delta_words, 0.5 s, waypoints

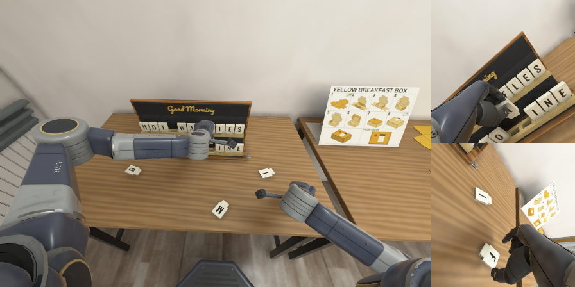R 301 568 235, 34 93 -15, 39 0 92, 39, tips 15 10 124, 15 84 126, 6 44 74, -10 40 66, -22 39 59. L -27 471 483, 1 92 38, -8 38 -92, 6, tips 16 -46 122, 20 -67 126, 3 -68 126, -10 -40 67, -21 -39 59. Base. Camera 1418, 0 72 69, 100 0 0

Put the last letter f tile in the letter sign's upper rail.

R right 1 down 5 near 1 tipaway 0 open 1t500500500i500500500m500500500r500500500l500500500 L right 1 down 3 away 6 close 6t500483492i501508498m500507497r500500500l500500500 B500500500
